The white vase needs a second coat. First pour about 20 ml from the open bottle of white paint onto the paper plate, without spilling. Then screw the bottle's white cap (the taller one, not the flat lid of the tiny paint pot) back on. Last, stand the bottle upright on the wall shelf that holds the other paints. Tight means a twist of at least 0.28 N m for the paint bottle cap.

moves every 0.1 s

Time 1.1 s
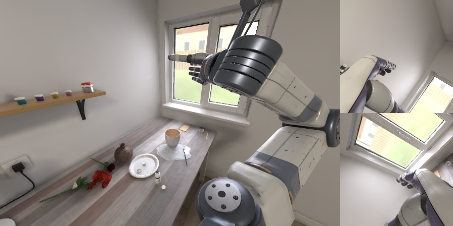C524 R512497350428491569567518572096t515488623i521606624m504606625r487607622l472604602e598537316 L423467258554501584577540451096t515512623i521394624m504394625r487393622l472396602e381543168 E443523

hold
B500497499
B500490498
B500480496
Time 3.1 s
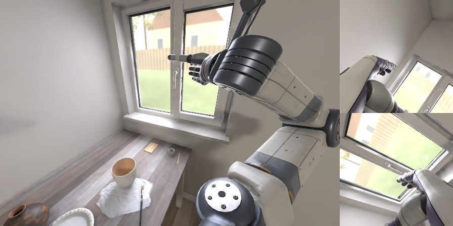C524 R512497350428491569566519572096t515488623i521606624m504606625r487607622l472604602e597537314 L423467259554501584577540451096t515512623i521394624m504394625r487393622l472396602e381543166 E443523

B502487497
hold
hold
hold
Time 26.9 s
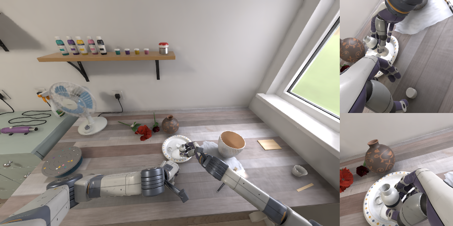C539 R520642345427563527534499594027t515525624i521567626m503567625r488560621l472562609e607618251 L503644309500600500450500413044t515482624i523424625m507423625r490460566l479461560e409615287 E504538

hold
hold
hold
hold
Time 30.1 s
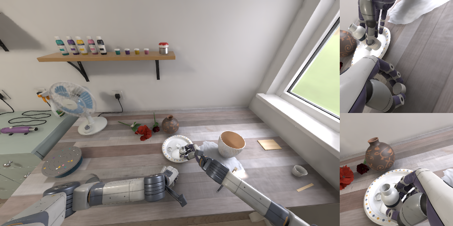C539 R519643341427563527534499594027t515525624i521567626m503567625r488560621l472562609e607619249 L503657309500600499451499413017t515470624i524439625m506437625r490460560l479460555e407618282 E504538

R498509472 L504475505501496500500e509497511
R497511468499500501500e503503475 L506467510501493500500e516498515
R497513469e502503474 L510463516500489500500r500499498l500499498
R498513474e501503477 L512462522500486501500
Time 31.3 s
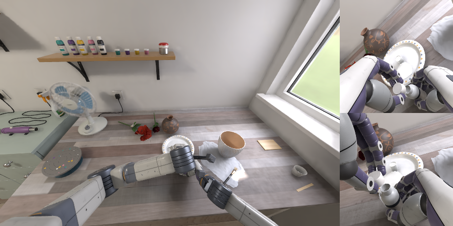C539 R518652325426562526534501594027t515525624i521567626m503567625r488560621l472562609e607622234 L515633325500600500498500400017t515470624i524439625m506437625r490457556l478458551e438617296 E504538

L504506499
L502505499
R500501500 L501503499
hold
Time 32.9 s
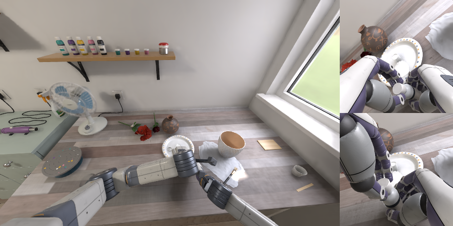C539 R518652325426562526534501594027t515525624i521567626m504567625r488560621l472562609e607622234 L517637325499600501499501400017t515470624i524439625m506438625r490457556l478458551e439618294 E504538

hold
hold
hold
hold
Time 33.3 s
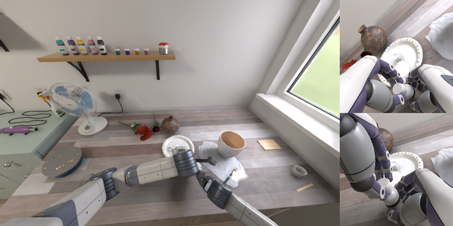C539 R518652325426562526534501594027t515525624i521567626m504567625r488560621l472562609e607622234 L517637325499600501499501400017t515470624i524439625m506438625r490457556l478458551e439618295 E504538

L500501500
L500502500
hold
L500502500499499500500
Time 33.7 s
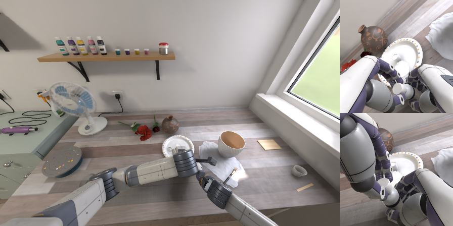C539 R518652325426562526534501594027t515525624i521567626m504567625r488560621l472562609e607622234 L517637325499600501499501400017t515470624i524439625m506438625r490457556l478458551e439618295 E504538

hold
hold
L500500500
L499500500
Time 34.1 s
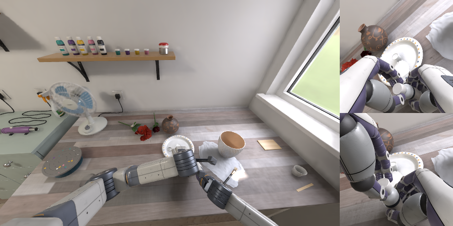C539 R518652325426562526534501594027t515525624i521567626m504567625r488560621l472562609e607622234 L517637325499600500500500400017t515470624i524439625m506438625r490457556l478458551e439618295 E504538

hold
L500499501
L501500501
L501501501
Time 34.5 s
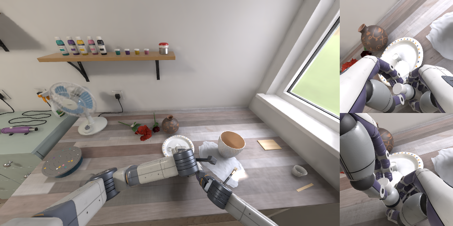C539 R518652325426562526534501594027t515525624i521567626m504567625r488560621l472562609e607622234 L517637325499600500500500400017t515470624i524439625m506438625r490457556l478458551e439618295 E504538

L500502500
L500503500
hold
L500502500
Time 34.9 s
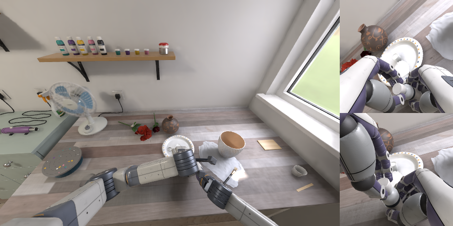C539 R518652325426562526534501594027t515525624i521567626m504567625r488560621l472562609e607622234 L517637326500600500500500400017t515470624i524439625m506438625r490457556l478458551e439619295 E504538

L500501500
L501500500t500485496m500506498
hold
L502499499
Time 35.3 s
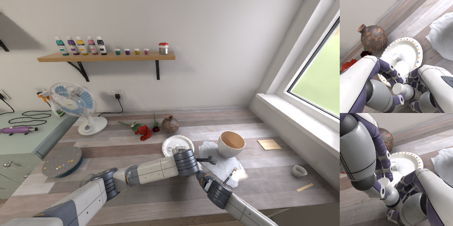C539 R518652325426562526534501594027t515525624i521567626m504567625r488560621l472562609e607622234 L517637325499600500500500400017t514470624i524439625m506437625r490457556l478458551e439618294 E504538

L501499498
L500501498
L499502500
L499502500
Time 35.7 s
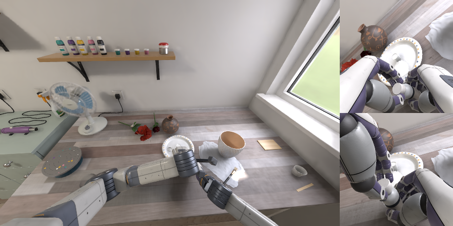C539 R518652325426562526534501594027t515525624i521567626m504567625r488560621l472562609e607622234 L517637325500600500500500400017t514470624i524439625m506437625r490457556l478458551e440619294 E504538

L500503501
hold
L500502501
L498500500
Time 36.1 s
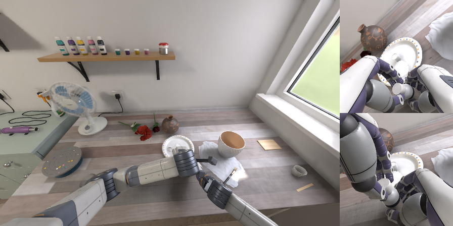C539 R518652325426562526534501594027t515525624i521567626m504567625r488560621l472562609e607622234 L517637325500600500500500400017t514470624i524439625m506437625r490457556l478458551e440619294 E504538

Lt502485495m500507497
L498500500
L498499500
L499500500
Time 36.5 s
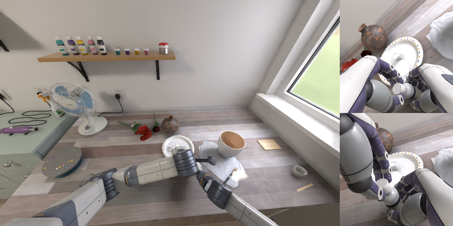C539 R518652325426562526534501594027t515525624i521567626m504567625r488560621l472562609e607622234 L516637325499600500500500400017t514470624i524439625m507437625r490457556l478458551e439619294 E504538

L500501501
L500502501
L500503500
L500503500t503485496i498507498
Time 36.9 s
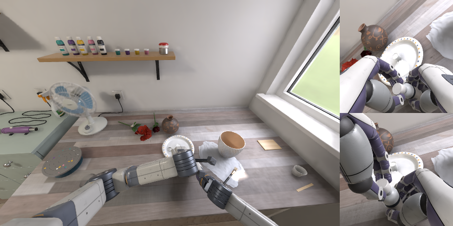C539 R518652325426562526534501594027t515525624i521567626m504567625r488560621l472562609e607622234 L516637325500600500500500400017t514470624i524439625m507437625r490457556l478458551e439619294 E504538

hold
hold
hold
L500502500500500500500
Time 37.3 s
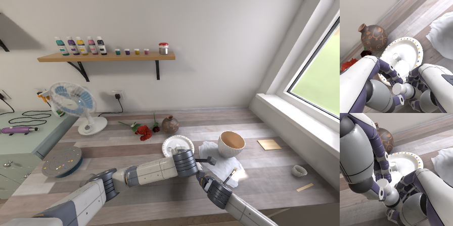C539 R518652325426562526534501594027t515525624i521567626m504567625r488560621l472562609e607622234 L516637325500600500500500400017t514471624i523439625m507438624r490457556l478458551e439619294 E504538

hold
hold
hold
L499501501
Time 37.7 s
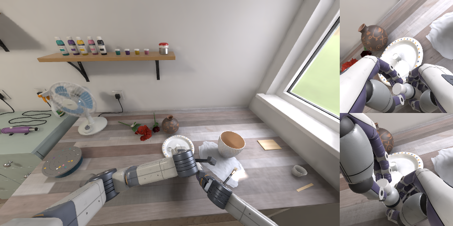C539 R518652325426562526534501594027t515525624i521567626m504567625r488560621l472562609e607622234 L516637325500600500500500400017t514471624i523439625m507438624r490457556l478458551e439619294 E504538

hold
L499500502
L501499502
L501500502
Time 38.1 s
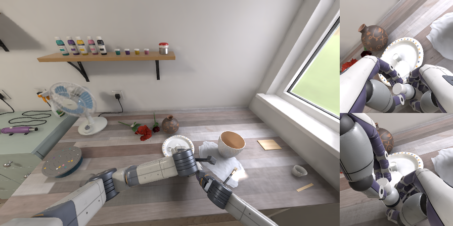C539 R518652325426562526534501594027t515525624i521567626m504567625r488560621l472562609e607622234 L516637326500600500500500400017t515470624i523439625m507438624r490457556l478458551e439619294 E504538

Lt502489498i499505499m500504499
L501499501
Li499505498
L500501501
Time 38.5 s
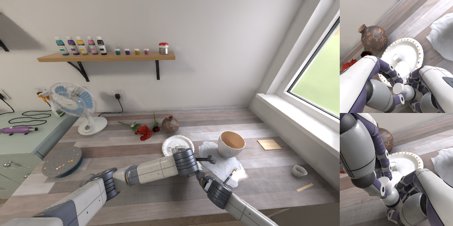C539 R518652325426562526534501594027t515525624i521567626m504567625r488560621l472562609e607622234 L517637326500600500500500400018t515470625i523438625m507437625r490457556l478458551e439618294 E504538

L500502500
Rt501524493m501493498r500498499l500499500 L500503500
L500503499
Lt501488496i499506498m499506498
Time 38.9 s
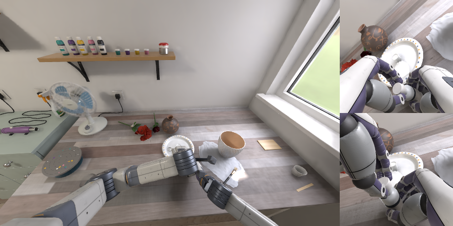C539 R518652325426562526534501594027t515525624i521567626m504567625r488560621l472561609e607622234 L517637326500600500500500400018t515470625i523438625m507437625r490457556l478458551e439619294 E504538

Lt501487496i499507498
L502501500t501485495m499507497
L501500500i499508498
L500501500t501486496m500508497
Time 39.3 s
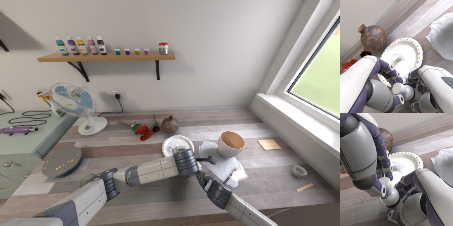C539 R518652325426562526534501594027t515525624i521567626m504567625r487559621l472561609e607622234 L517637326500600500500500400017t515470624i523438625m506437625r490457556l478458551e439619294 E504538

L499502500t501489497i499507498m500507497
Lt500491498i499506498m500506498
L500503500t501489497
Lt501487497i499507498m500507498
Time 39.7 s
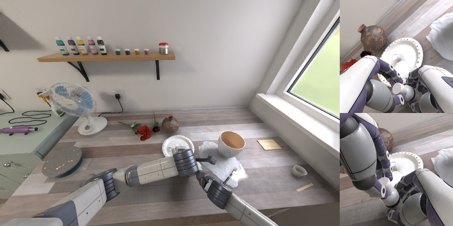C539 R518652325426562526534501594027t515525624i521567626m504567625r487560621l472561609e607622234 L517637326500600500500500400017t515470624i523438625m506437625r490457556l478458551e439619294 E504538

L500504500t501485496m500508497
hold
L500503500499500500500t501486496
Rt503524493i499485496 L500502500
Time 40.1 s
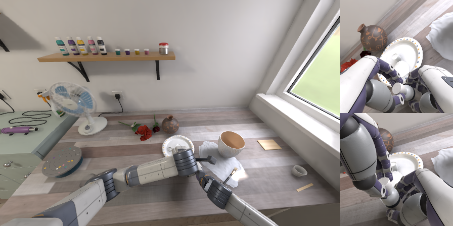C539 R518652325426562526534501594027t515525624i521567626m504567625r487560621l472561609e607622234 L517637326500600500500500400017t515470624i523438625m507437625r490457556l478458551e439619294 E504538

hold
L500503500499500500500
L500502500
L500501500
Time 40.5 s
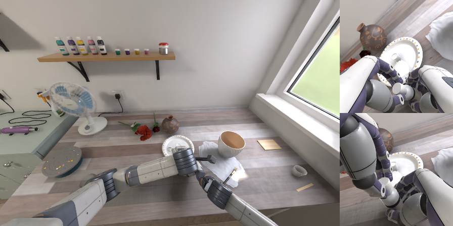C539 R518652325426562526534501594027t515525624i521566626m504567625r487560621l472561609e607622234 L517637326500600499500499400017t515470624i523438625m507437625r490457556l478458551e439619294 E504538

L499500500
L500501500
L501500500
L502500500
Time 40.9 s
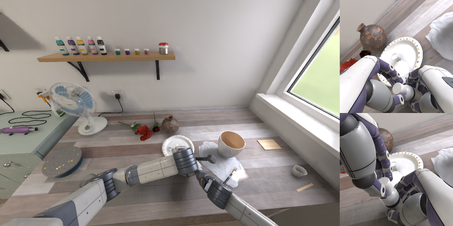C539 R518652325426562526534501594027t515525624i521567626m504567625r487559621l472561609e607622234 L517637326500600499500499400017t515470624i523438625m507437625r490457556l478458551e439619294 E504538

L501501500
hold
L500502500
L500502500
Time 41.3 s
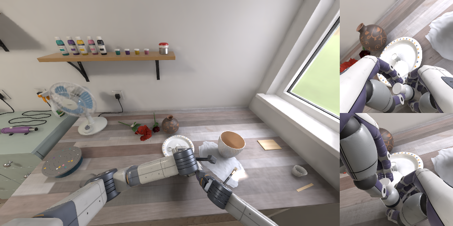C539 R518652325426562526534501594027t515525624i521567626m504567625r488559621l472561609e607622234 L517638326500600499500499400017t514470624i523438625m507437625r490457556l478458551e440619294 E504538

L500503500
L500503500
L500503500
L500502500
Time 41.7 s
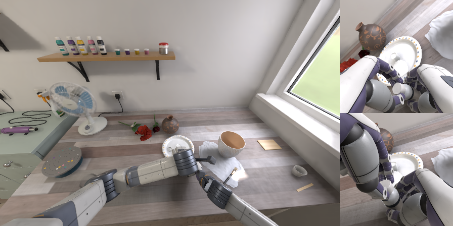C539 R518652325426562526534501594027t515525624i521567626m504567625r488559621l472561609e607622234 L517639326500600499500499400017t514470624i523438625m507437625r490457556l478458551e439619293 E504538

L500502500
L500502500
L500503499
L500504500500500501500
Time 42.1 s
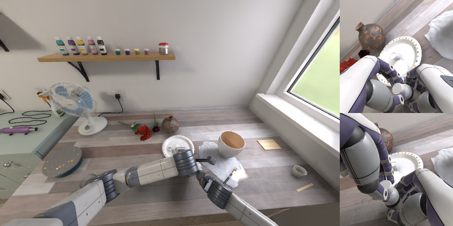C539 R518652325426562526534501594027t515525624i521567626m504567625r488559621l472561609e607622234 L517639326500600499500499400017t514470624i523439625m507437625r490457556l478458551e439619293 E504538

L500504500
hold
L500503500500500500500
hold
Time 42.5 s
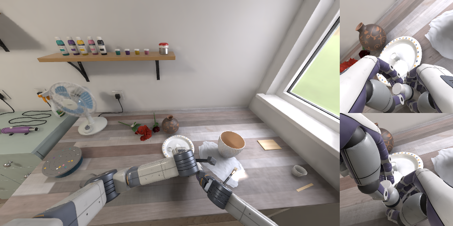C539 R518652325426562526534501594027t515525624i521567626m504567626r488559621l472561609e607622234 L517639326499600500500500400017t514470624i523439625m507438625r490457556l478458551e439619294 E504538

Rm500492497r501500500
hold
L500500500500500500500
hold
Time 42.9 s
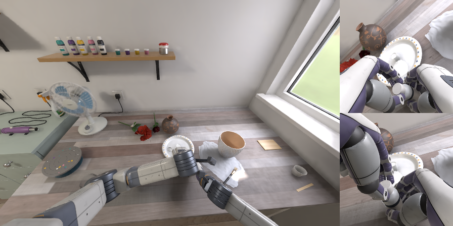C539 R518652325426562526534501594027t515525624i521567626m504567625r488560621l472561609e607622234 L517639326499600500500500400017t514470624i523439625m507437625r490457556l478458551e439619293 E504538

hold
hold
L500501500
L500501500500504500500
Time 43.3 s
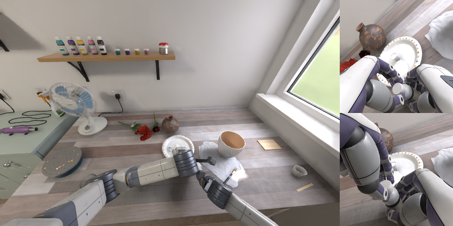C539 R518652325426562526534501594027t515525624i521567626m504567625r488560621l472561609e607622234 L517639326500600500500500400017t514470624i523439625m507437625r490457556l478458551e439619293 E504538

L500501500500515500500
R500500500500499500500 L500501500500527500500
L500501500500538500500
R500500501500499500500 L500501500500546500500e458480510
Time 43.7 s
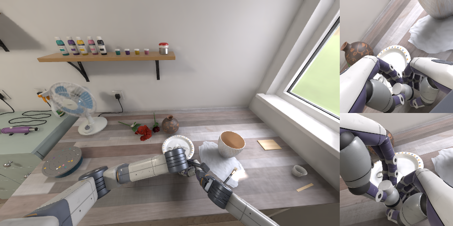C539 R518652325426562526534501594027t515525624i521567626m504567625r488560621l472561609e607622234 L517639326499600500460500408017t515470624i523439625m507438625r490457556l478458551e430617295 E504538

R500500501500499500500 L500501499500548500500
L499501499499549500500
R500500500500499500500 L499501499499549499500
L499501499499549499500
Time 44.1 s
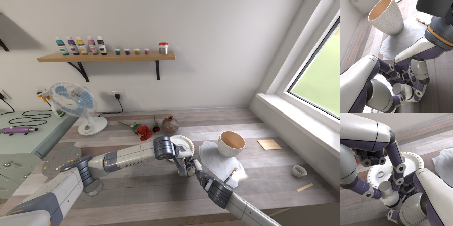C539 R518652325425562525532501595027t515525624i521566626m504567625r488560621l472561609e608621235 L517639325498600500411499454017t515470624i523439625m507438625r490457556l478458551e417607300 E504538

R500500501500499500500 L499501499500549499500
L499501500500549499500
R500500501500499500500t504524492r499500500 L499501500499548499500
L500501500499548500500
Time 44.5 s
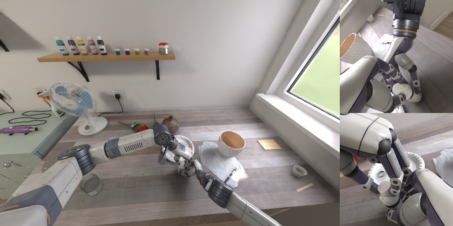C539 R518652325425562524531501595027t515525624i521566626m504567625r488560621l472561609e608621235 L517639325499600501402499521017t515470624i523439625m507438625r490457556l478458551e416597307 E504538

R501500501499499500500 L500501499499549500500
L500501499500549500500
R500500501500499500500 L499501500500549500500
R500500500 L499500500500546500500
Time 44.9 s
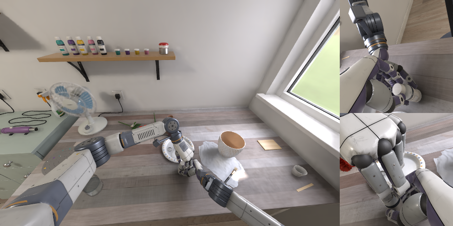C539 R518652325425562523530501595027t515524624i521566626m504566625r487560621l472561609e609620236 L516639325500600501437499578017t515470624i523439625m507438625r490457556l478458551e428593313 E504538

R501500500500499500500 L499500500500538500500
L500500500500528500500
L500500500500515501500
L500500499500505501500
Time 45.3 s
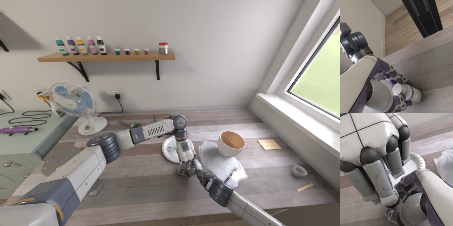C539 R518652325425562523530501595027t515524624i521566626m504566625r487560621l472561609e609620236 L516639325500600500466500594017t515471624i523439625m507438625r490457556l478458551e438591315 E504538

hold
hold
Lt501487496i499505498m499506497
L500501500t501495499i500502499m500503499
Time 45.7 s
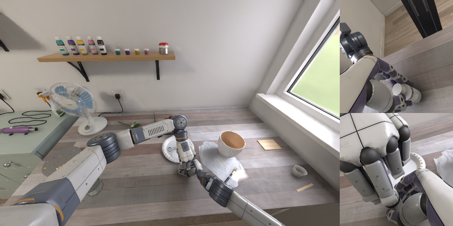C539 R518652325425562523530501596027t515524624i521566626m504566625r487560621l472561609e609620236 L516639325500600501466500594017t515471624i523439625m506438625r490457556l478458551e439591316 E504538

Lt500501500i500499500m500499500
Lt500502500i500497500m501497500
Lt500504499i500495500m500495500
Lt500505499i500492500m500492500r500502504l500501503
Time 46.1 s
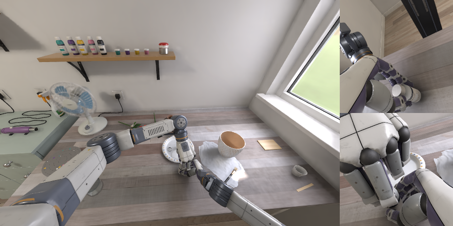C539 R518652325425562523530501595026t516525624i521566626m504566625r487560621l472561609e609620236 L516639325500600501466500594025t514475624i523436625m507434625r490457556l478458551e439591316 E504538

Lt501505500m499494501r500501503
Lt501503500r500502507l501502506
Rt501524493i499484495r500499500 Lt501500500i501498500r500500504l500501503
Lt500498500r500500504l500500503
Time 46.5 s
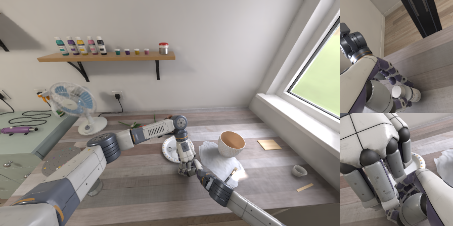C539 R518652325425562523530501596026t516525624i521566626m504566625r487559621l472561609e609620236 L516639325500600501466500594033t515478624i523430625m506429626r490459562l478460556e439591315 E504538

Lr500500502l500500502
Lr500500502
L500500500500499500500
L500500500500482500500r500500502l501500501
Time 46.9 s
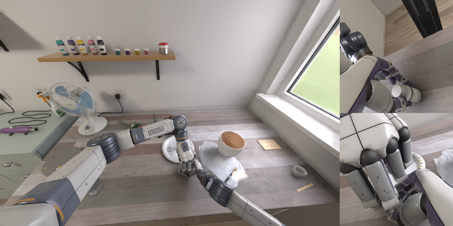C539 R518652325425562523530501596026t516525624i521566626m504566625r487559621l472561609e609620236 L516639325500600501464499593032t515477624i524430625m506429626r490459564l478460558e439591315 E504538

L500501501500461500500r500501501
R499500500 L498501501500447500500r500501501e454511486
L499500500500444499500r500501501l500501501
L500500500500443499500
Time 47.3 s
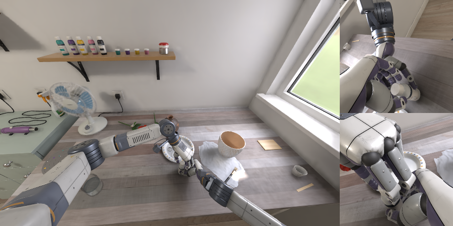C539 R518652325425562523530501596026t516525624i521566626m504566625r487559621l472561609e609620236 L516640325499600501411499546032t515477624i524430625m506429626r490460566l479461559e423595311 E504538

L501500500500446499500
L501500500500446499500e479522477
L501500500500446499500
L500500500501445500500
